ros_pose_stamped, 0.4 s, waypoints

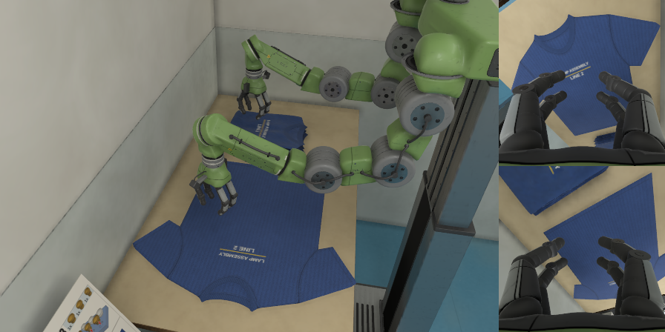R 560 -296 290, -1 0 -100, -89 45 1, 50, tips 18 -33 147, 18 33 147, -18 33 147, -18 -33 147. L 574 219 278, -1 -1 -100, 89 -45 0, 49, tips 18 33 147, 18 -33 147, -18 -33 147, -18 33 147. Base. Camera 307 1113 1130, 15 -78 -61, -98 -19 1
right_pose: {position: {x: 0.5595, y: -0.2959, z: 0.2896}, orientation: {x: 0.526, y: -0.850, z: -0.002, w: 0.005}}
right_gripper: {position: 0.0496}
right_thumb: {thumb_x: 0.0184, thumb_y: -0.0331, thumb_z: 0.1466}
right_index: {index_x: 0.0184, index_y: 0.0325, index_z: 0.1468}
right_middle: {middle_x: -0.0184, middle_y: 0.0325, middle_z: 0.1468}
right_ring: {ring_x: -0.0184, ring_y: -0.0325, ring_z: 0.1468}
left_pose: {position: {x: 0.5745, y: 0.2189, z: 0.2781}, orientation: {x: 0.851, y: 0.525, z: -0.005, w: 0.001}}
left_gripper: {position: 0.0493}
left_thumb: {thumb_x: 0.0184, thumb_y: 0.0327, thumb_z: 0.1467}
left_index: {index_x: 0.0184, index_y: -0.0326, index_z: 0.1465}
left_middle: {middle_x: -0.0184, middle_y: -0.0326, middle_z: 0.1465}
left_ring: {ring_x: -0.0184, ring_y: 0.0329, ring_z: 0.1469}
base: {forward: 0.0000, left: 0.0000, turn_left: 0.000}

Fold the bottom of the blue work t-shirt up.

right_pose: {position: {x: 0.6434, y: -0.2990, z: 0.3117}, orientation: {x: 0.704, y: -0.710, z: 0.000, w: 0.000}}
right_gripper: {position: 0.0502}
right_thumb: {thumb_x: 0.0184, thumb_y: -0.0333, thumb_z: 0.1469}
right_index: {index_x: 0.0184, index_y: 0.0332, index_z: 0.1470}
right_middle: {middle_x: -0.0184, middle_y: 0.0332, middle_z: 0.1470}
right_ring: {ring_x: -0.0184, ring_y: -0.0332, ring_z: 0.1470}
left_pose: {position: {x: 0.6532, y: 0.2979, z: 0.3113}, orientation: {x: 0.710, y: 0.705, z: -0.001, w: 0.003}}
left_gripper: {position: 0.0500}
left_thumb: {thumb_x: 0.0184, thumb_y: 0.0327, thumb_z: 0.1468}
left_index: {index_x: 0.0184, index_y: -0.0334, index_z: 0.1470}
left_middle: {middle_x: -0.0184, middle_y: -0.0334, middle_z: 0.1470}
left_ring: {ring_x: -0.0184, ring_y: 0.0334, ring_z: 0.1470}
base: {forward: 0.0001, left: -0.0001, turn_left: 0.000}
